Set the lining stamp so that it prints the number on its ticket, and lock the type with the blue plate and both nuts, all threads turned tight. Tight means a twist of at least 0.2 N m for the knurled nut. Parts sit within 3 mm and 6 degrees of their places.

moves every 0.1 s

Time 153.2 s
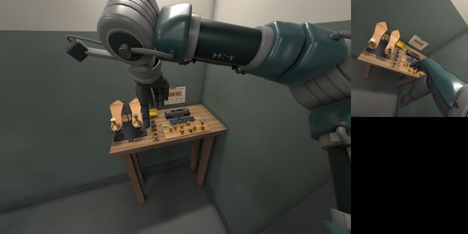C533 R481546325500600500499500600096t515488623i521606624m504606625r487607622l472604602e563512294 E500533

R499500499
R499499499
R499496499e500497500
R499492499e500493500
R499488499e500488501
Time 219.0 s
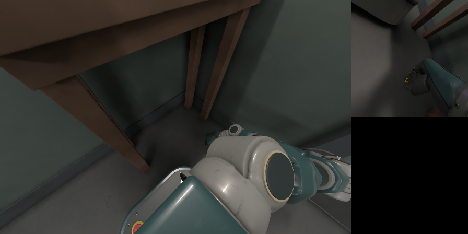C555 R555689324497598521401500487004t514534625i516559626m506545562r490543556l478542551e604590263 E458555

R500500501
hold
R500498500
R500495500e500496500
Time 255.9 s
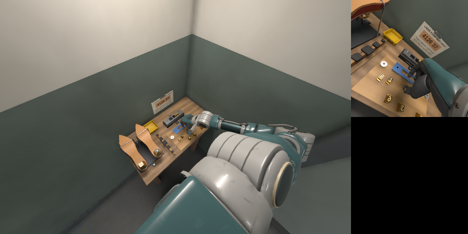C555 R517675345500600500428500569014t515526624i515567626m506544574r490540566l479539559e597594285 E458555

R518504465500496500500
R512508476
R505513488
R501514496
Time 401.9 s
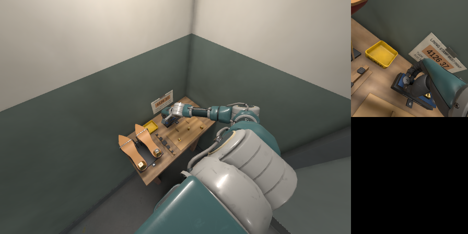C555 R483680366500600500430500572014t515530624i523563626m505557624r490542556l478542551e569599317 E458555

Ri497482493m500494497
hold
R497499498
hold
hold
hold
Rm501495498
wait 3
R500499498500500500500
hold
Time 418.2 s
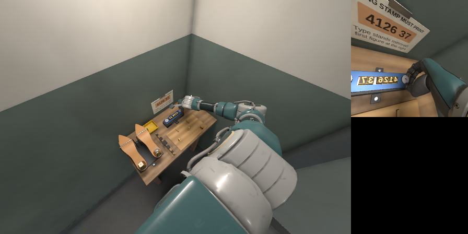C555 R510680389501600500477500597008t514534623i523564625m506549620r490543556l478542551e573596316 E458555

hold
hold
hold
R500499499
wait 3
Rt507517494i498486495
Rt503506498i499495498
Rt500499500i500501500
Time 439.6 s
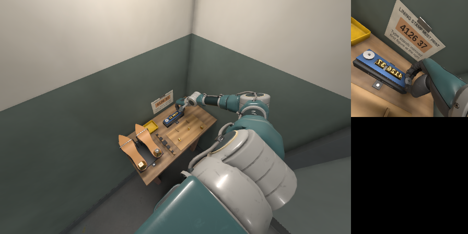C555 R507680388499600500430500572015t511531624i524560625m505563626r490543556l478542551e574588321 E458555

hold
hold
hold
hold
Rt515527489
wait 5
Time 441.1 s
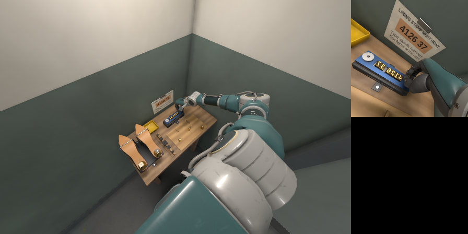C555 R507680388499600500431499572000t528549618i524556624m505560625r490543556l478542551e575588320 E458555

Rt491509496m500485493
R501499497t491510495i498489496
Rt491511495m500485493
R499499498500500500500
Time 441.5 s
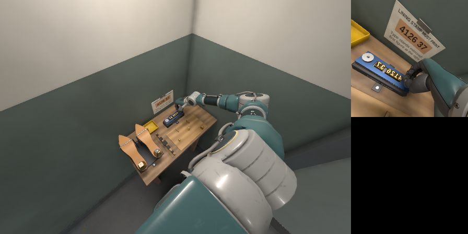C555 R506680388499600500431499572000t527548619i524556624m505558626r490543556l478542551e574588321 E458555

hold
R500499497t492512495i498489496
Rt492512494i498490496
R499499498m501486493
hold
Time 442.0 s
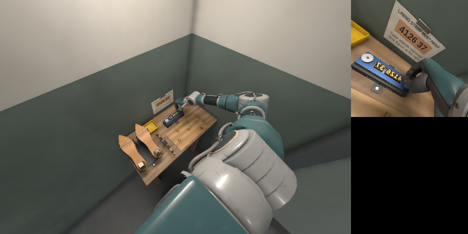C555 R506680388498600500431499572000t527546620i524555624m507557625r490543556l478542551e573588321 E458555

Rt492512493i497491496
hold
Rt494509494i498491496
hold
Rt495508495i499491497
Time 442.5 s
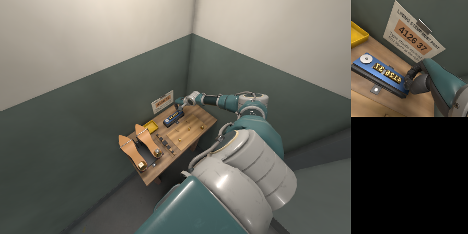C555 R505679388498600500431499572000t523549618i521556625m508554625r490543556l478542551e573589321 E458555

Rt496507495i499492497
Rt495498499i500498499m498495496r500499502l501499501
Rt493482504i502511502m499507500r500499504l501497503
Rt494472505i502519503m501516501r500497507l501498507
R502500496t495469507i502517502m500517502r500498507
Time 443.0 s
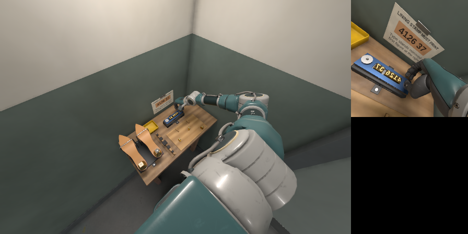C555 R505679389498600500431498572018t517535619i523571627m507566625r490540562l479539556e574588321 E458555

Rt496473505i501508500m499510501r500499505l500500504
Rt497479504i500501499
Rt498490502i500499499r500500502l500500501
Rt500503500r500500501
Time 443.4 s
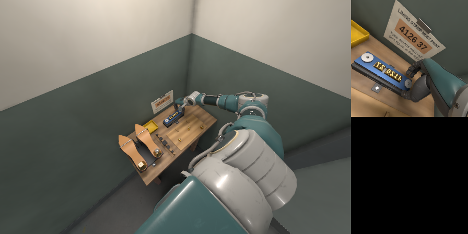C555 R506680388499600500431499572045t514513624i524574626m506572626r490540566l479539559e573589321 E458555

Rt501508500i500499500
Ri500499500
Rt501504500
hold
Rt500502500i500499499
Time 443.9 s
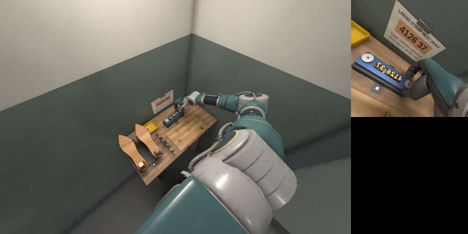C555 R506680388499600500431499572036t515521624i524572626m506572626r490540566l479539559e573589321 E458555

hold
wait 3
R500499497500500499500
hold
hold
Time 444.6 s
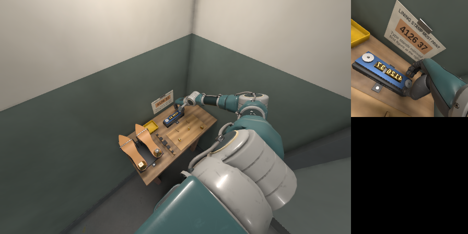C555 R506680388499600500431500572035t515522624i524572625m506572626r490540566l479539559e573589321 E458555

R499498498
hold
R500499498501499499500
R503500497500491499500
R505499497500483499500
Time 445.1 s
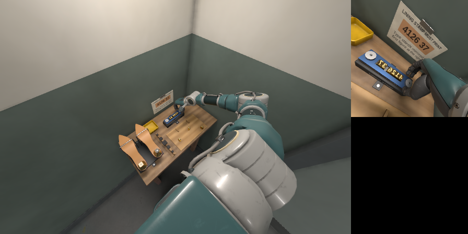C555 R507680388501600499425501566035t515522624i524572625m506572626r490540566l479539559e573588322 E458555

R506498500501479500500
R503499499500474500500
R500499498500472500500
R498499497500481500500
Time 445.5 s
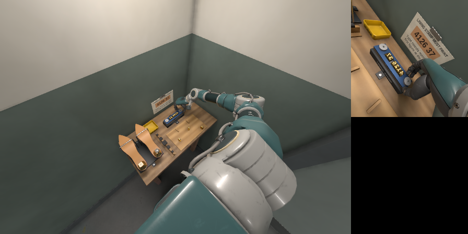C555 R508680388500600500407501537035t515522624i524572625m506572626r490540566l479539559e571591322 E458555

R499499497501492500500
hold
hold
hold
hold
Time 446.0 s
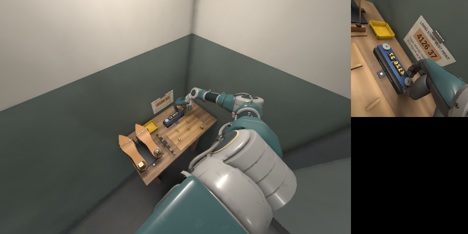C555 R508680388500600500406500534035t515522624i524572625m506572626r490540566l479539559e570592322 E458555

hold
R500500499
Rt500502500i500498500m500496499
R500499499t500504500i500496500m500494499
Ri500496500m500495500
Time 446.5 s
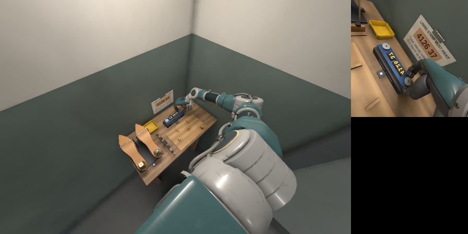C555 R508680388501600500406500534031t515524624i524570625m506568625r490540566l479539559e570592322 E458555

R500499499t500504500i500496500m500496500
Rt500503500i500496500m500496500
Rt500503500i500496500m500495500
Rt500504500i500496500m500495500
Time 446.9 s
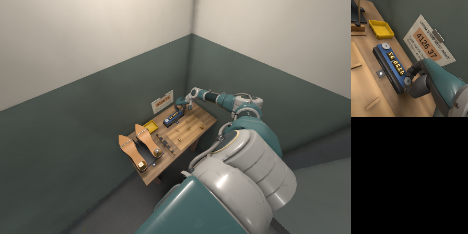C555 R508680388501600500406500534022t515527624i524565625m506564625r490540566l479539559e570592322 E458555

Rt500504500i500496500m500501500
Rt500499500i500495500
Rt500501500i500499500m500498499
Rt501511497i499496498m500493498r500500499l500500499
Rt502520494i498492497m500489496r500500497l501500497
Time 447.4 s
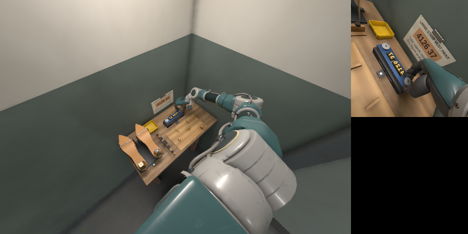C555 R508680388501600500406500534019t515528624i524562625m506563625r490540566l479539559e570592322 E458555

Rt502520494
Ri499491497r500500497l501501497
Rt501519494m499489496r500500497
Rt501520494r500500497l500500498
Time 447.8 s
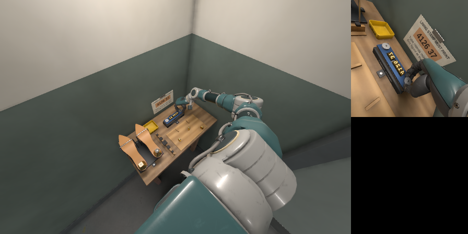C555 R508680388501600500406500534017t516530624i524561625m506563625r490540562l479540555e570592322 E458555

Rt501520493r500500497l500500498
R500499498500501501500t501521493i498491497m500489495r500500497l500500498
R500499498500506501500l500501498
R500499499500511500500r500501498l500501498
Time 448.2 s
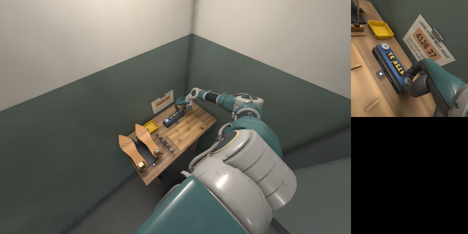C555 R508680388500600500407500537017t515530624i524561625m506563625r490540558l479540553e570592321 E458555

R500499499500514500500
R500499499500514500500
R500499499500512500500t504521493m499488495r499501499l500501499
R500499499500510500500t506523491i498489496m499486494
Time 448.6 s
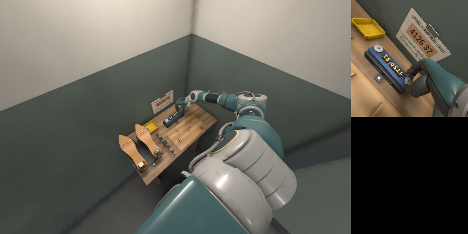C555 R508680388500600500415500553016t513531624i524561625m506563625r490541557l478541551e572589322 E458555

R500499499500509500500t507525491m499486494r500501499
R500499499500509500500i497488496r500502499
R500499500500509500500m500486494
R500498500501509500500t509525491
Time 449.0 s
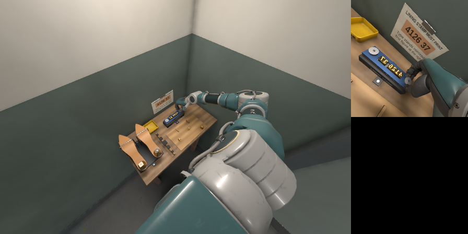C555 R508680388500600499422500563015t511531624i524560625m505562625r490543556l478542551e573587322 E458555

R501498500501507500500
R501499500500505500500
R501499500500504499500
R501499500500503499500t512526491
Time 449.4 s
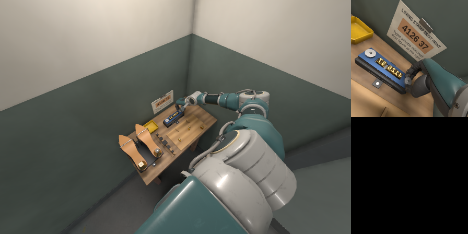C555 R508680388500600500427500568015t510531624i524560625m506562625r490543556l478542551e574586322 E458555

R501499500500503500500
R501499500500504500500
R501499500501504500500t513526490
R501499500501504500500e500498501
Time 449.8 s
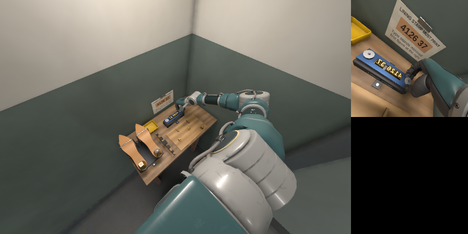C555 R508680388500600500430500571016t511531624i524560625m506562625r490543556l478542551e574587322 E458555

R501499499500504500500
R501499500500504499500t515526489i497488495
R501499500500504499500
R501499500500504500500
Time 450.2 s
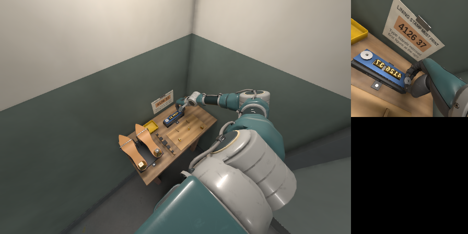C555 R508680389500600500433500574016t514531624i524562625m506561625r490543556l478542551e574586322 E458555

R499499497500503500500t512526490i497485494
R499499497500503500500
R499499497500503500500
R499499497500504500500
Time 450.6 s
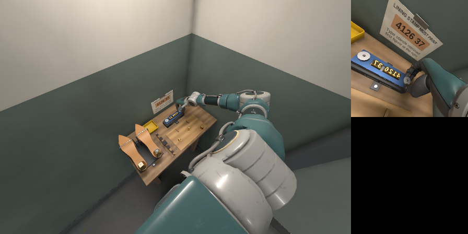C555 R508680388500600500436500577016t514531624i525562625m506561625r490543556l478542551e574586321 E458555

R499499497500504500500
R499499497500504500500
R499499497500505500500
R498499497500508500500
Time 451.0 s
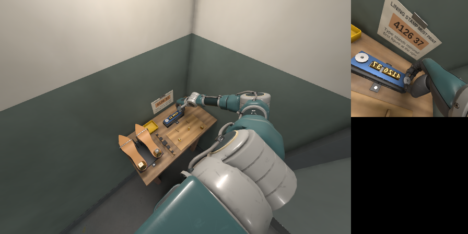C555 R508680388500600500440500580016t514531624i525562625m506561625r490543556l478542551e574587321 E458555

R498499497500509500500
R499499497500509500500
R499499497500509500500t514526489
R498499497500510500500
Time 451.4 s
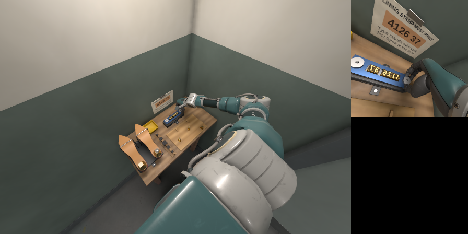C555 R508680388500600500450500586015t514531624i525562625m506560624r490543556l478542551e574590319 E458555

R498499497500509500500
R497499497500509500500i496483494m500491496
R497499497500509500500
R497499497500509501500
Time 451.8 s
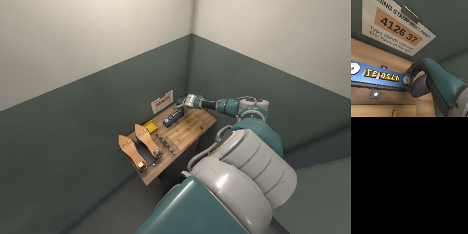C555 R508680389501600500461500592014t513531623i525563625m506559624r490543556l478542551e574593318 E458555

R497499497500507501500
R497499497500505500500
R497499497499504500500
R500499498500500500500
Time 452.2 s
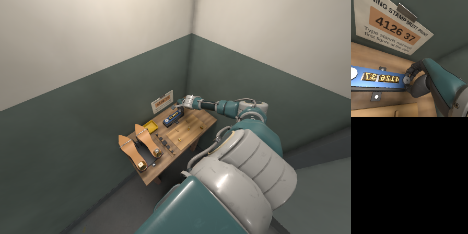C555 R508680388500600500467500594014t512532623i525563625m506559624r490543556l478542551e574594317 E458555

Rt516525490i495482493
hold
Ri496483494
hold
R499499498
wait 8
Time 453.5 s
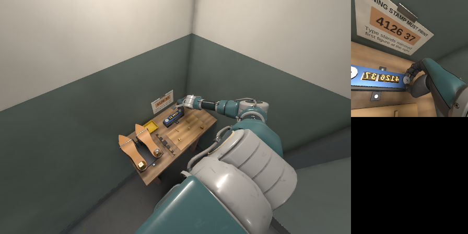C555 R509680389500600501465499594014t513532623i525563625m507558624r490543556l478542551e574594317 E458555

hold
R498499498500502500500
R498499498499504500500
R498498498499506500500i495482493m499492496
R498499498499506500500
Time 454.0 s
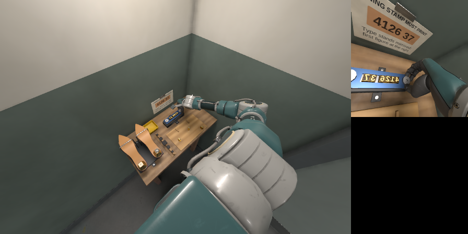C555 R509680389500600500470500595013t513532623i523563625m506556623r490543556l478542551e574594317 E458555

R498499498500506500500i496480492
R496499496500505501500i498481493m500498500
Ri498481492m500502501
R495499497500502500500
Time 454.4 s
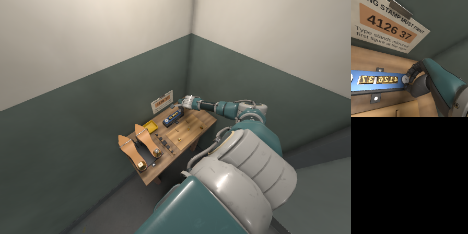C555 R509680389500600500475500597011t515532623i522563625m506553622r490543556l478542551e573595316 E458555

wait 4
R494498497
hold
hold
R499499499500500500500
hold
